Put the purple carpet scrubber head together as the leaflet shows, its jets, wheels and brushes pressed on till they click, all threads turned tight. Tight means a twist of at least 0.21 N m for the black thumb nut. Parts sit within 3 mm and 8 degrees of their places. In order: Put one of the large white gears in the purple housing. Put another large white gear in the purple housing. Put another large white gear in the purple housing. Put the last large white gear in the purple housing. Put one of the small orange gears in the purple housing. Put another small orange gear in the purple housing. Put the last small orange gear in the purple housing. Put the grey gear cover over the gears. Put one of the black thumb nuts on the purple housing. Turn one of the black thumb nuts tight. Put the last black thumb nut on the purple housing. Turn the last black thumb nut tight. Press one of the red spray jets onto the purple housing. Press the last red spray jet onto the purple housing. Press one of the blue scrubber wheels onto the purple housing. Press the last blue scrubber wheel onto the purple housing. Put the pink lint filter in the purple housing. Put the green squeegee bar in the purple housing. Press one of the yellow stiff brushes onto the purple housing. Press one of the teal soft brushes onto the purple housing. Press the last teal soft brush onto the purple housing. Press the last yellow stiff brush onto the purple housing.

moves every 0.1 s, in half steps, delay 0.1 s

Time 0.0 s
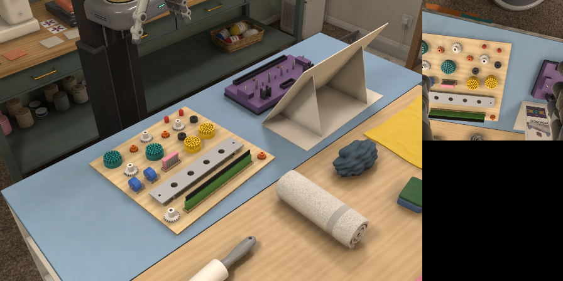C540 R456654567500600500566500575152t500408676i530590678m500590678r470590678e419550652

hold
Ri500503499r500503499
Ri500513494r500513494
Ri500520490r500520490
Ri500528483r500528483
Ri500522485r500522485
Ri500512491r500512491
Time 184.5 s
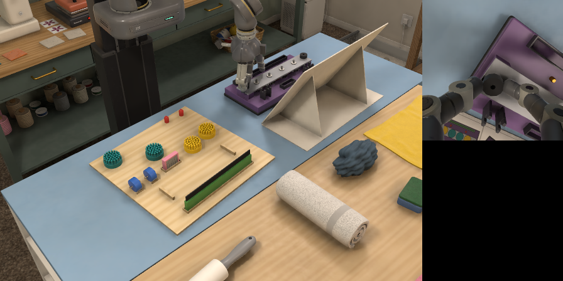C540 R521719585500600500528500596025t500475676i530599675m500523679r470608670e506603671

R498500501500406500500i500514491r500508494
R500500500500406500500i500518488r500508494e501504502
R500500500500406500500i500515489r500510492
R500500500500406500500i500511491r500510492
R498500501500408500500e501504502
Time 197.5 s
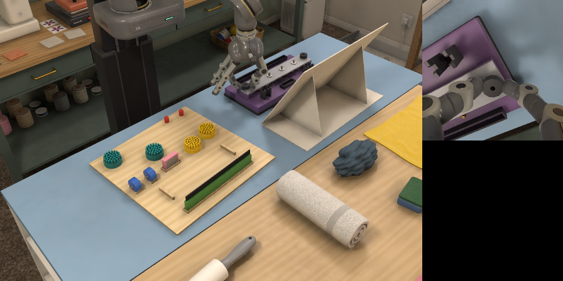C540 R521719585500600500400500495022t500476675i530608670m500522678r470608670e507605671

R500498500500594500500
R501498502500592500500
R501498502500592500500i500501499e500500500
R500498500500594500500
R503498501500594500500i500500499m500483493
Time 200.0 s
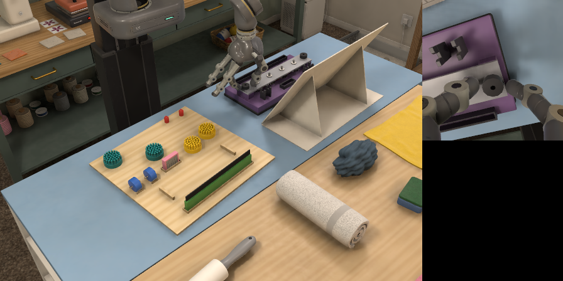C540 R521719585500600500410500456033t500471676i530623659m500527678r470624657e507605672

R498500501500408500500i500502498e501504502
R500500500500408500500
R500500500500408500500t500505500i500502498m500495500e502506503
R500500500500406500500
R497500499500420500500t500505500m500495500
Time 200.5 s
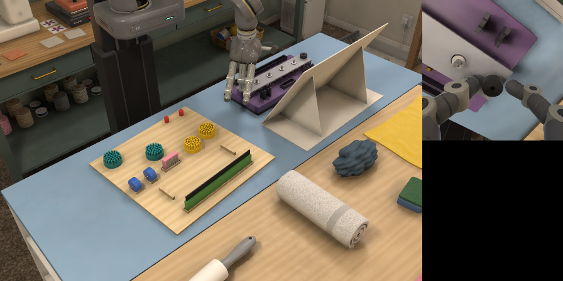C540 R521719585500600500479500402032t500471676i530622659m500527678r470624657e507606672

R497500499502456499500t500505500m500495500
Rt500501500m500495500
R500498500500500500500t500502499m500496498
Rt500507497i500499500m500490496r500495504
R500500500500512500500t500512496i500495504m500484493r500493506e502506503
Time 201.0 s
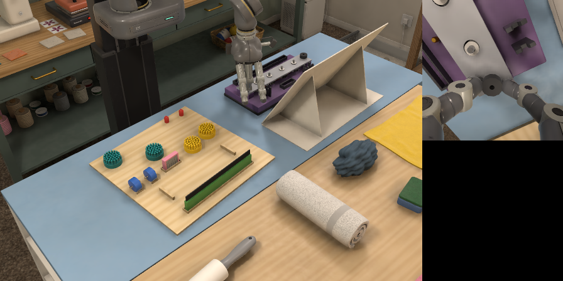C540 R521719585500600500516500401024t500475676i530622659m500522679r470624657e507605672

R500500500500548500500i500493506m500483493r500493506
R500498500500580500500i500494505m500483494r500492506
R500498500500592500500t500511496i500495503r500492506e499498498
R500498500500594500500i500495503r500492506
R500498500500594500500r500492505
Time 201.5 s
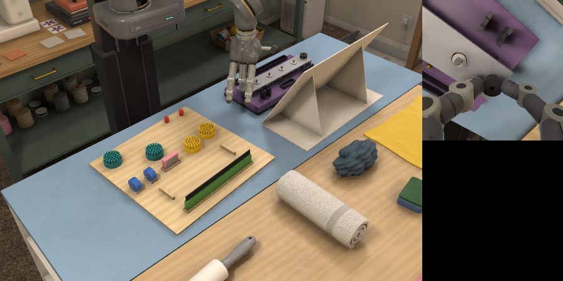C540 R521719585500600500465500406021t500477675i530611668m500521678r470614666e507606672

R500498500500592500500i500502499r500492505e499498498
R500498500500592500500r500492505
R500498500500594500500i500504497r500492504
R500498500500594500500e500498500
R500498500500592500500
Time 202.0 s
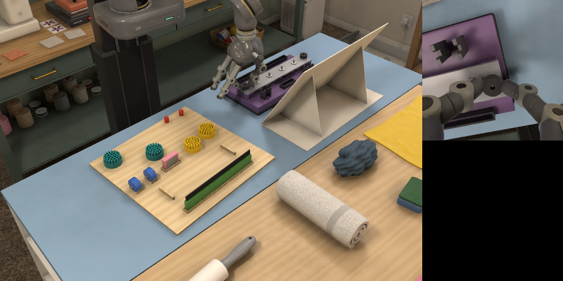C540 R521719585500600500405500470021t500477675i530606671m500521678r470602673e507604671

R500498500500592500500r500496502
R500498500500594500500e499500498
R500498500500594500500
R502498499500592500500
R502498499500592500500e500500500
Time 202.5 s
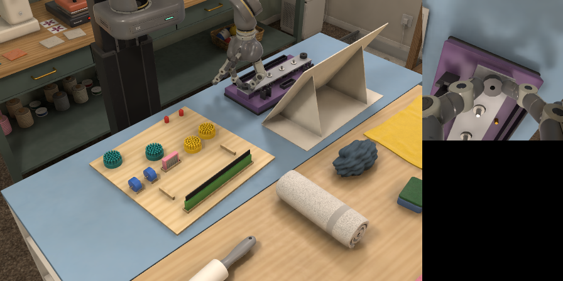C540 R521719585500600500417500556021t500477675i530602674m500521678r470596676e506604671

R502498499500594500500
R500498500500594500500
R500498500500592500500t500509497i500506497m500485494r500499500e500500500
R502498499500592500500t500504499i500502499m500494498
R502498499500594500500t500499500i500499500m500501500r500501500
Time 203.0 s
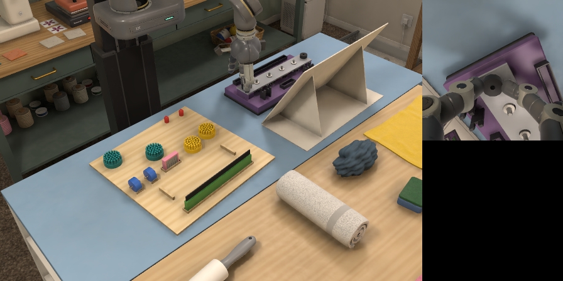C540 R521719585500600500493500600021t500477675i530603674m500521678r470595676e506604671

R502498499500550500500t500498500m500502500r500501500
R500498500500472500500t500497500i500498501m500503500e501504502
R498500501500422500500t500496500m500504500
R498500501500408500500t500496500i500505498r500505497
R499500498500406500500i500505497r500507497e501504502
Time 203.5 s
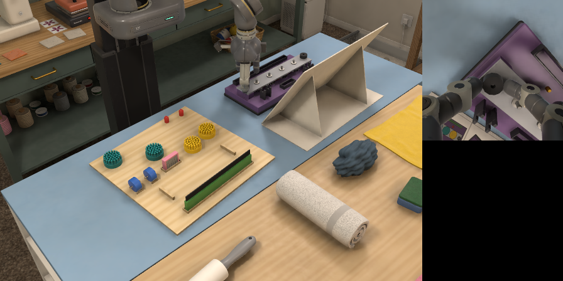C540 R521719585500600500505500600028t500474676i530602674m500525678r470596676e506603671

R500500500500406500500i500512492r500516490
R501500502500406500500i500508494m500501500r500516490
R500500500500408500500i500514489r500518487e501502502
R497500499500408500500i500511491r500513491
R498500501500408500500i500510492r500509493e502504503
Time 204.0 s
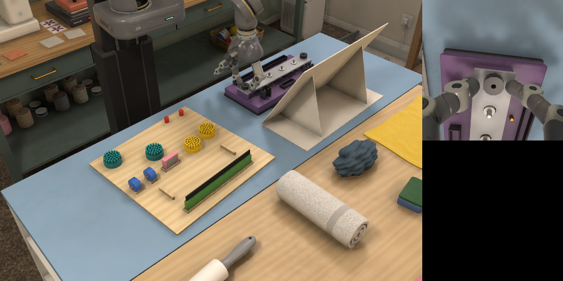C540 R521719585500600500424500565033t500471676i530614666m500527678r470615665e506604671

R500500500500408500500i500506495r500505496
R500500500500406500500i500503497
R500500500502406499500e501504502
R500500500502408499500i500503497
R500500500499408498500i500503497
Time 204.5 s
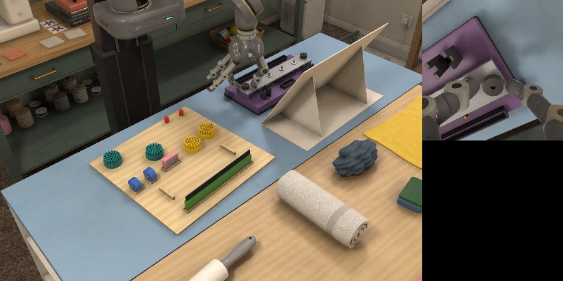C540 R521719585499600501402499480033t500471676i530621660m500527678r470625657e507605671

R500498500499408498500
R498498501500408500500e502506503
R500500500500408500500i500503497
R500500500500408500500t500505500i500505496m500494500
R497500499500408500500e501504502
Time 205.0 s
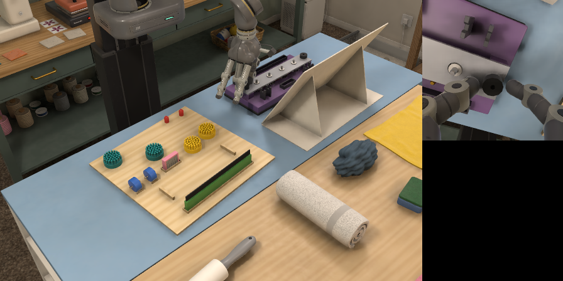C540 R521719585500600500454500411033t500471676i530620661m500527678r470625657e507605672

R499500498500410500500m500494500
R500500500500440500500t500505500m500494500
R500500500500478500500t500503499i500502498m500494498
R497500499t500507497i500498501m500488495r500497503
R497500499500500500500t500508497i500494505m500486494r500492507
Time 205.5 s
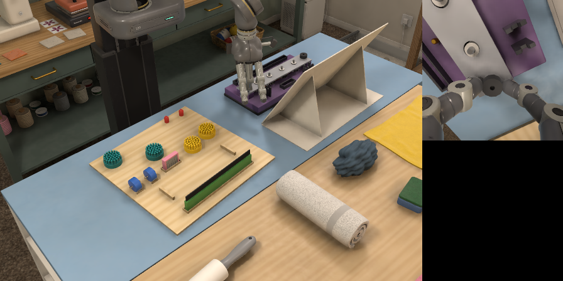C540 R521719585500600500516500401024t500475676i530623659m500522679r470625657e507606672

Rt500506498i500492507m500490496r500491508
R497498499500504500500t500508498i500493505m500488496r500491507
R497498499500534500500t500509497i500495504m500486495r500491506e500502500
R497498499500570500500t500510497i500495503m500484494r500493505
R497498499500590500500t500511496i500494504m500483493r500492505
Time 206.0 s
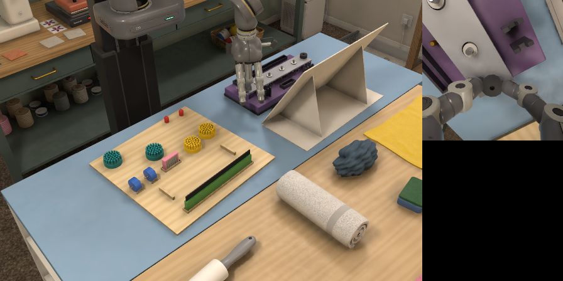C540 R521719585500600500506500400022t500475676i530611668m500521678r470613667e507606672

R497498499500594500500m500482493r500492505e501498497
R498498501500594500500t500511496i500495503r500494503
R498498501500594500500i500497501m500483494r500495503
R498498501500594500500i500498501r500496502e499500498
R498498501500594500500i500497501r500495502
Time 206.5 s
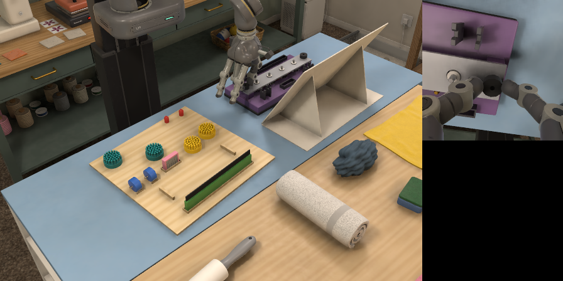C540 R521719585500600500426500433022t500476675i530604673m500521678r470603673e507604672

R501498502500592500500i500495502r500497501
R501498502500592500500i500496502r500497501e499498498
R501498502500592500500i500495502r500496501
R501498502500594500500
R501498502500594500500e500500500
